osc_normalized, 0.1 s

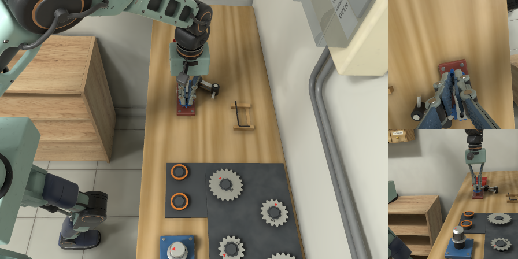R 470 302 67, 0 0 -100, -100 -7 0, 6. Base. Camera 440 -264 769, 6 55 -84, 100 -2 6

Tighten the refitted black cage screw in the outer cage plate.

[-0.012, 0.004, 0.000, 0.001, -0.008, -0.345, 1.00, 0.000, 0.000, 0.000]
